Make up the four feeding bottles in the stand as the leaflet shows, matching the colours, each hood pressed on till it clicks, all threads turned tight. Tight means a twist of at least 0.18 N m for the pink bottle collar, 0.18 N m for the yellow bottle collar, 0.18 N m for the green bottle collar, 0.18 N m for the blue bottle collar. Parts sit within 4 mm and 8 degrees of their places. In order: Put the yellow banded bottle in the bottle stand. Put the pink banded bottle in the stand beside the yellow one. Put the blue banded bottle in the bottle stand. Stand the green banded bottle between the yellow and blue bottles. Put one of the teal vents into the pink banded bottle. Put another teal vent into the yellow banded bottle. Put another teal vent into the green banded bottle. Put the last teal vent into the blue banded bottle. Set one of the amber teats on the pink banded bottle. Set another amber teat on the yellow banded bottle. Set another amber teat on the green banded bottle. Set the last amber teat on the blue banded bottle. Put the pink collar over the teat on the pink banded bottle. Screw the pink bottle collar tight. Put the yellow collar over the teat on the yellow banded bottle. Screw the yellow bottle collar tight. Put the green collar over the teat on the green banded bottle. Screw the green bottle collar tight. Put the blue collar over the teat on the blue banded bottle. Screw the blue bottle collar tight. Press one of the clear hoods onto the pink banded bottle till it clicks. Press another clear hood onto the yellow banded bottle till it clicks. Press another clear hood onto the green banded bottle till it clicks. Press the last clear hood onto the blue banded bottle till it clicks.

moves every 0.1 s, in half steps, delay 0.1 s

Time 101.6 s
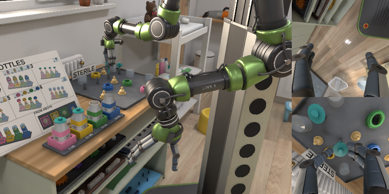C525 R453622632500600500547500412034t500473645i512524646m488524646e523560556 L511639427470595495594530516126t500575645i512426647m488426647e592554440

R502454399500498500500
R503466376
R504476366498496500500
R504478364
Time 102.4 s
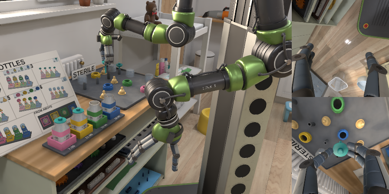C525 R453611592499600501549501413034t500473645i512524646m488524646e542562541 L511639427470595495594530516126t500575645i512426647m488426647e592554440

R502482365498496500500
R502482365
R504482364498496498500
R502482365
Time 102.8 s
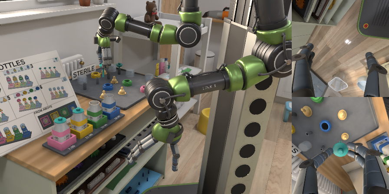C525 R453608568499600501551501414034t500473645i512524646m488524646e548561542 L511639427470595495594530516126t500575645i512426647m488426647e592554440

R502482365498496498500
R502482365
R502482365
R502482365498498500500
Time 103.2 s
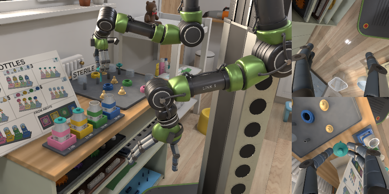C525 R453605545500600501553501415034t500473645i512524646m488524646e546561545 L511639427470595495594530516126t500575645i512426647m488426647e592554440

R500480365498496500500
R500480365
R499482363498496498500
R502486367
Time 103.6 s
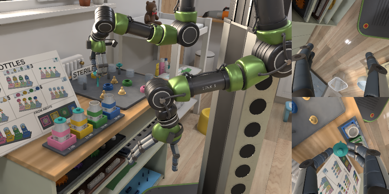C525 R454601522499600501554501416034t500473645i512524646m488524646e538562544 L511639427470595495594530516126t500575645i512426647m488426647e592554440

R502496383
R501506405498498498500
R500518441
R500526474
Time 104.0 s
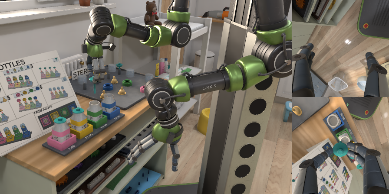C525 R454601502499600501555501417034t500473645i512524646m488524646e531561538 L511639427470595495594530516126t500575645i512426647m488426647e592554440

R501524494
R502516500
hold
hold
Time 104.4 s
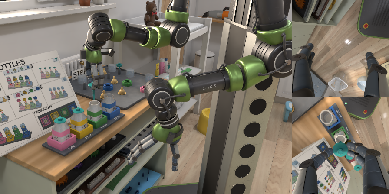C525 R454605500500600500555500417034t500473645i512524646m488524646e530561538 L511639427470595495594530516126t500575645i512426647m488426647e592554440

hold
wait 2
R500500502
R501500504
hold
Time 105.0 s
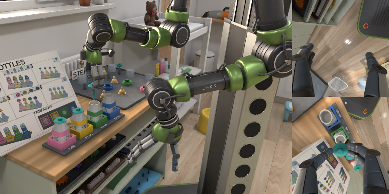C525 R454605500500600500555500417034t500473645i512524646m488524646e531561538 L511639427470595495594530516126t500575645i512426647m488426647e592554440

hold
hold
R502512502
R504528501
R504548501
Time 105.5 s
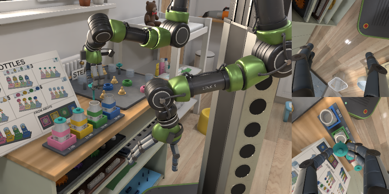C525 R454606500500600500555500417034t500473645i512524646m488524646e531561539 L511639427470595495594530516126t500575645i512426647m488426647e592554440

R504558501
R502562502
R502558500
R500546500
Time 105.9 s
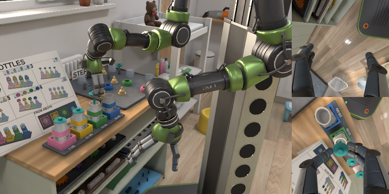C525 R454616501500600500555500417034t500473645i512524646m488524646e531561539 L511639427470595495594530516126t500575645i512426647m488426647e592554440

R502534500
R502520502
R502512502
hold
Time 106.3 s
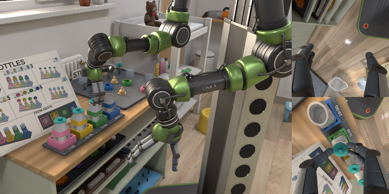C525 R454622501500600500555500417034t500473645i512524646m488524646e531561539 L511639427470595495594530516126t500575645i512426647m488426647e592554440

hold
hold
Rt500503500i500497500m500498500
Rt500501500i500499500m500499500
Rt500499500i500501500m500501500
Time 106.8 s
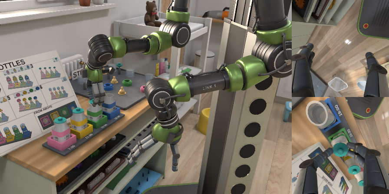C525 R454622501500600500555500417034t500473645i512524647m488524646e532561539 L511639427470595495594530516126t500575645i512426647m488426647e592554440

Rt500498500i500502500m500502500
Rt500497500i500503500m500503500
hold
Rt500499500
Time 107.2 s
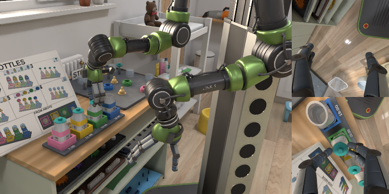C525 R454622501500600500555500417039t500470645i512527647m488527647e532561539 L511639427470595495594530516126t500575645i512426647m488426647e592554440

R500500500i500502500m500502500
R500496500t500498500i500504500m500504500
R502476500
R503456506t500496500i500504500m500504500
R505448534500502502500t500495500i500505500m500505500
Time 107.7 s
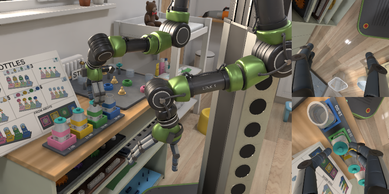C525 R454619501500600500555500417046t500468645i512531647m488531647e532561539 L511639427470595495594530516126t500575645i512426647m488426647e592554440

R508456570500504500500
R508472604500506500500
R511486622500506500500
R512496632500506500500
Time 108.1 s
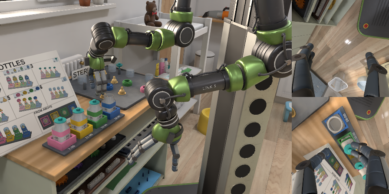C525 R455614515500600499553500415053t500464645i512534647m488534647e539562544 L511639427470595495594530516126t500575645i512426647m488426647e592554440

R512500634502506500500
R512502634502506502500
R512502632502506502500
R512502632502506502500
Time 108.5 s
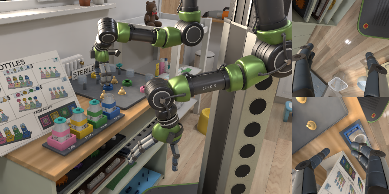C525 R457614539500600499550499413053t500464645i512534647m488534647e549561546 L511639427470595495594530516126t500575645i512426647m488426647e592554440

R512502632502506500500
R512504634502506500500
R510504634502506502500
R510502634502508502500
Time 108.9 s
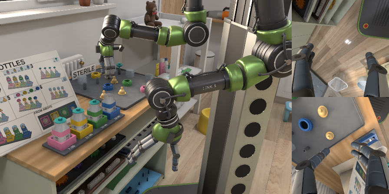C525 R459614559500600499547499412053t500464645i512534647m488534647e553560543 L511639427470595495594530516126t500575645i512426647m488426647e592554440

R510502634
R510502634502506500500
R510502634502506500500
R510502634502508500500
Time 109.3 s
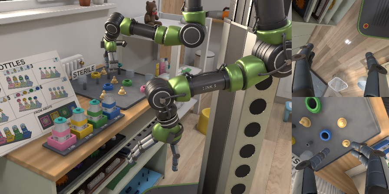C525 R461615585500600499543499410053t500464645i512534647m488534647e549561538 L511639427470595495594530516126t500575645i512426647m488426647e592554440

R510502634
R510502634502506502500
R510502634502506502500
R510502634502508500500
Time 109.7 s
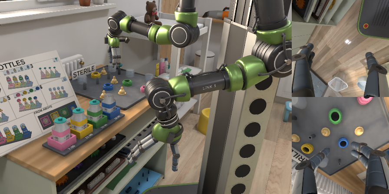C525 R462615608499600499540499408053t500464645i512534647m488535647e539562541 L511639427470595495594530516126t500575645i512426647m488426647e592554440

R510502634502506500500
R510500634502506500500
R512500634502506500500
R512502632502506500500
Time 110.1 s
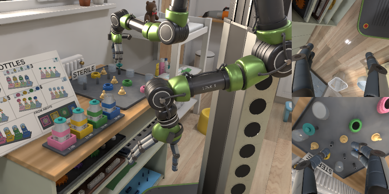C525 R464616631500600499536499407053t500464645i512534647m488534647e529561552 L511639427470595495594530516126t500575645i512426647m488426647e592554440

R512506628502506500500
R509512612502506502500
R508518588502506500500
R505524552
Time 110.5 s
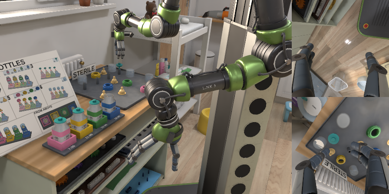C525 R466618651500600499533499406053t500464645i512534647m488534647e521558565 L511639427470595495594530516126t500575645i512426647m488426647e592554440

R503526522
R503522504
R502514498
hold
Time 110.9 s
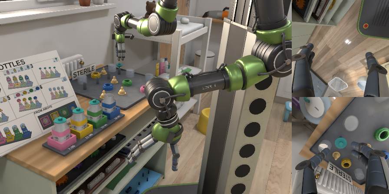C525 R466622654500600500532500405053t500464645i512534647m488535647e520557567 L511639427470595495594530516126t500575645i512426647m488426647e592554440

hold
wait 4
R501498496
hold
hold
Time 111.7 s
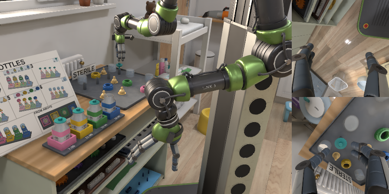C525 R466623654500600500532500405053t500464645i512534647m488535647e520557567 L511639427470595495594530516126t500575645i512426647m488426647e592554440

hold
R502516498
R502534500
R502546500
R502546500t500504500i500496500m500496500
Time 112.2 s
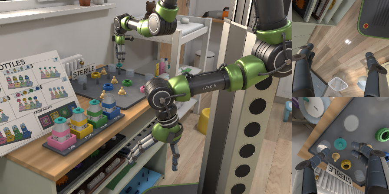C525 R466626654500600500532500405053t500464645i512534647m488535647e520557568 L511639427470595495594530516126t500575645i512426647m488426647e592554440

R502536498t500505500i500495500m500495500
R502524498502500502500i500495500
Rt500505500i500495500m500495500
Rt500505500i500495500m500495500
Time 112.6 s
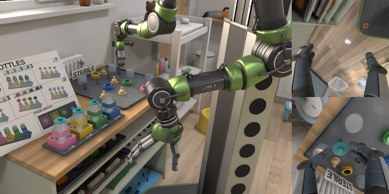C525 R466633654500600500532500405045t500469645i512530647m488530647e519557568 L511639427470595495594530516126t500575645i512426647m488426647e592554440

R502500498m500495500
Rm500498500
Rm500498500
Rt500503499i500497499m500498499
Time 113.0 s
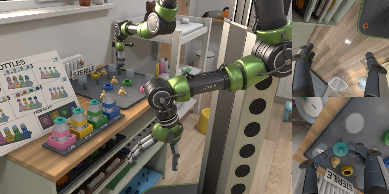C525 R466633654500600500532501405037t500472645i512526647m488526647e519557568 L511639427470595495594530516126t500575645i512426647m488426647e592554440

Rt500507499i500494499m500495499
R502494500t500510497i500492498m500493498
R502478500
R502456500t500508498m500493498
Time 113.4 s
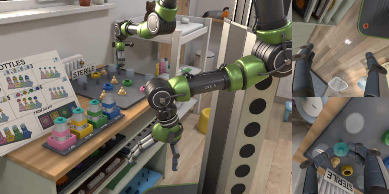C525 R466632654500600500532501405033t500475645i512525646m488525646e519557568 L511639427470595495594530516126t500575645i512426647m488426647e592554440

R502436498t500506499m500494499
R501424492t500505499i500494499
R501428464500498500500t500505499i500495499m500495499
R501438431t500504499i500496499m500496499
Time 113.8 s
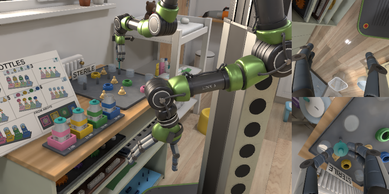C525 R466621653499600501532501405033t500475645i512524646m488525646e521558565 L511639427470595495594530516126t500575645i512426647m488426647e592554440

R502456397498496500500t500503499i500497499m500497499
R501466377498496500500t500502500m500498500
R502476365498496500500i500498500
R501478363500496498500t500504500
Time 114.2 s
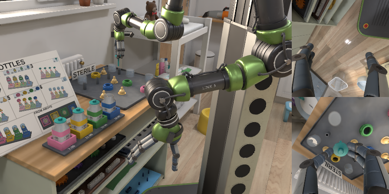C525 R466614633499600500535501406034t500473645i512524646m488525646e529561551 L511639427470595495594530516126t500575645i512426647m488426647e592554440

R501480363500496498500t500504499
R501482363500494500500i500497499
R501482363498494500500t500502499i500497499
R501482363t500501500m500498500
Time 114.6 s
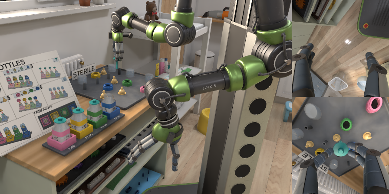C525 R466611609500600501537501407034t500474645i512525647m488525647e541562540 L511639427470595495594530516126t500575645i512426647m488426647e592554440

R501482363498496500500i500498500
R501482363498496500500i500499500
R501482363498494500500
R500482365m500499500
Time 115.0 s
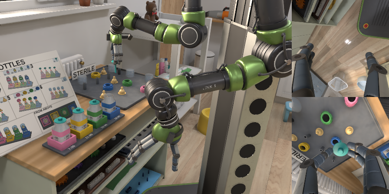C525 R466607585500600501540501408035t500473646i512525647m488525647e553560536 L511639427470595495594530516126t500575645i512426647m488426647e592554440

R500482365498496500500t500501500
R499482363498496500500
R499484363498494500500i500499500
R499484363
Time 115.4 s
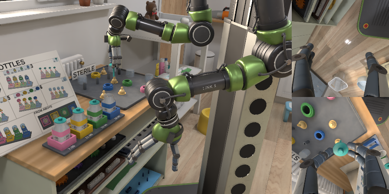C525 R466604562499600501542501409036t500473646i512525647m488525647e559559542 L511639427470595495594530516126t500575645i512426647m488426647e592554440

R499482363498496500500
R499482361498496498500
R499484361498494498500
R498488365
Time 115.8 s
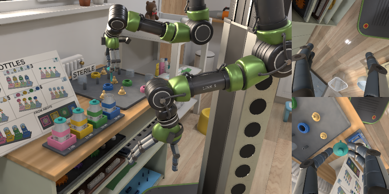C525 R466601538499600501545502411036t500473646i512525647m488525647e554560549 L511639427470595495594530516126t500575645i512426647m488426647e592554440

R500496381498496498500m500499499
R499506403
R500520439
R498528472
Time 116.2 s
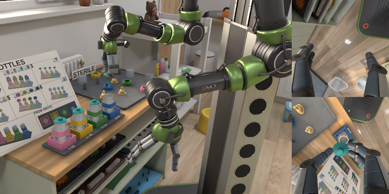C525 R466602520499600501546501411036t500473646i512525647m488525646e546561549 L511639427470595495594530516126t500575645i512426647m488426647e592554440

R501524492
R500516500498498500500
hold
hold
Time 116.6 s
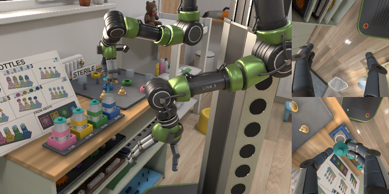C525 R465605520500600500547501412036t500473646i512525647m488525646e546561549 L511639427470595495594530516126t500575645i512426647m488426647e592554440

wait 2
R502500500
R500508500
R500520502
R500538502
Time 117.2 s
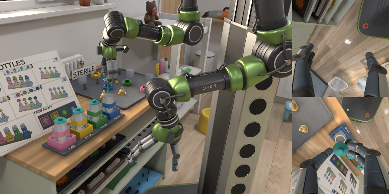C525 R465606519500600500547500412036t500473646i512525647m488525646e546561549 L511639427470595495594530516126t500575645i512426647m488426647e592554440

R500552502
R502560500
R502560500
R502552500498500500500
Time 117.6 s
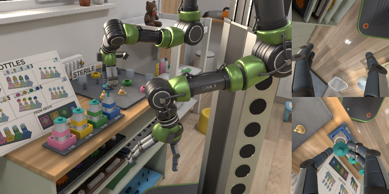C525 R465615520500600500547500412036t500473646i512525647m488525646e547561549 L511639427470595495594530516126t500575645i512426647m488426647e592554440

R500540500
R500528502
R500516500
R502508500
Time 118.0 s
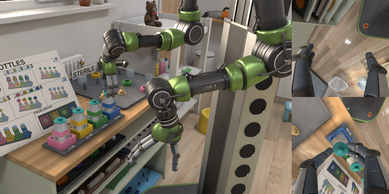C525 R465622520500600500547500412036t500473646i512525647m488525646e547561549 L511639427470595495594530516126t500575645i512426647m488426647e592554440

hold
hold
hold
hold
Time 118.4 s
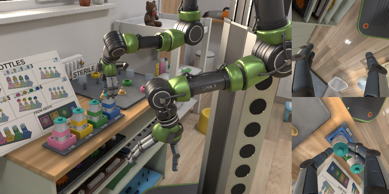C525 R465623520500600500547500412036t500473646i512525647m488525646e547561549 L511639427470595495594530516126t500575645i512426647m488426647e592554440

R500500502
R500502502
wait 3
Rt500501500i500499500m500499500
Rt500501500i500499500m500499500
Rt500498500i500502500m500502500
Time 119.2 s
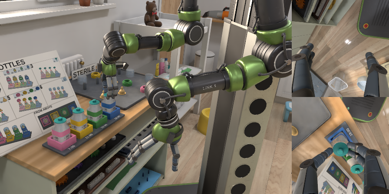C525 R465623520500600500547500412036t500473646i512525647m488525647e547561549 L511639427470595495594530516126t500575645i512426647m488426647e592554440

Rt500497500i500503500m500503500
Rt500496500i500504500m500504500
Rt500498500m500502500
Rm500501500
hold
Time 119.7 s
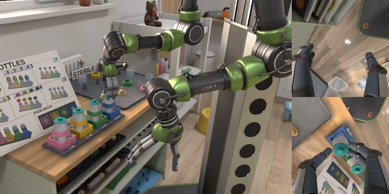C525 R465623520500600500547500412043t500469646i512529647m488529647e547561549 L511639427470595495594530516126t500575645i512426647m488426647e592554440

R500486502t500499500i500502500m500502500
R500462502
R498446502500500498500
R495444505495498495500
R483460510486496490500t500506500i500494500m500495500
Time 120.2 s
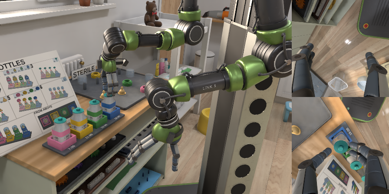C525 R465617520500600499547499412045t500468646i512531647m488530647e547561549 L511639427470595495594530516126t500575645i512426647m488426647e592554440

R472478518477492483500
R461492524469488478500
R457498526463486479500t500502499i500498499m500499500
R453500529457488484500t500505499i500496499m500497500
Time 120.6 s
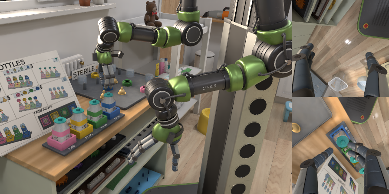C525 R460613523511598485550482416035t500474646i512525647m488526647e543561545 L511639427470595495594530516126t500575645i512426647m488426647e592554440

R456500530456490488500t500502500i500498500
R456500530455492492500t500503500i500497500
R456500530455492498500t500499500i500499500
R456500530454494504500t500499500
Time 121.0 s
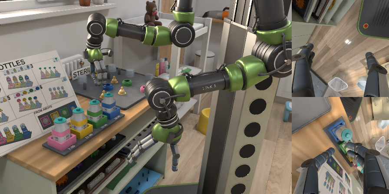C525 R453613527521590461553456427029t500477645i512523647m488523647e535562543 L511639427470595495594530516126t500575645i512426647m488426647e592554440

R456500530455498510500i500501500
R455500528456502514500
R457500528456504518500
R459500528459506522500
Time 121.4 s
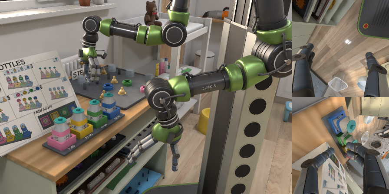C525 R444613531517577438557441442030t500476645i512523647m488523646e530561544 L511639427470595495594530516126t500575645i512426647m488426647e592554440

R461502528461510526500
R461502528466514529500
R461500526468516533500
R463500525472518534500
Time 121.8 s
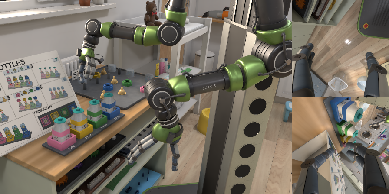C525 R437613536502562421563438453030t500476645i512523647m488523646e529561546 L511639427470595495594530516126t500575645i512426647m488426647e592554440

R465500523474522534500
R469502522478522531500
R474502518481522527500
R482500513487518522500
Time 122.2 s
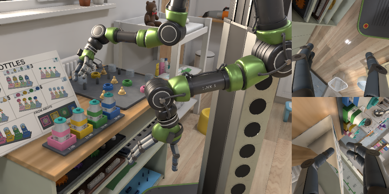C525 R430613540482547414569444455030t500476645i512523647m488523646e530561546 L511639427470595495594530516126t500575645i512426647m488426647e592554440

R487500508492514515500
R493500505495510511500
R494500503
R498500502499502504500
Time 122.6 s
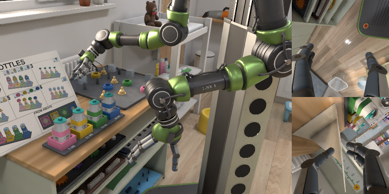C525 R427613541471541413570448452030t500476645i512523647m488523646e532562545 L511639427470595495594530516126t500575645i512426647m488426647e592554440

hold
hold
hold
R489496479
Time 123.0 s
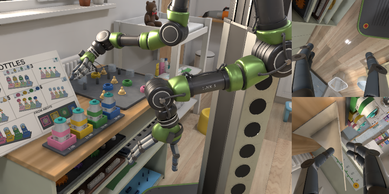C525 R427613542470540413571449452030t500476645i512523647m488523646e532562545 L511639427470595495594530516126t500575645i512426647m488426647e592554440

R478494461502502500500
R466494446
R464496444
R469498452
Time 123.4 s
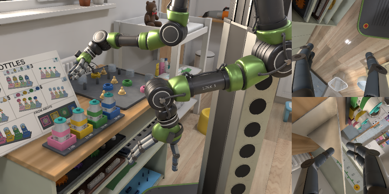C525 R422613534469541414570449451030t500476645i512523647m488523646e530561545 L511639427470595495594530516126t500575645i512426647m488426647e592554440

R477498463
R485498476
R492498485
hold
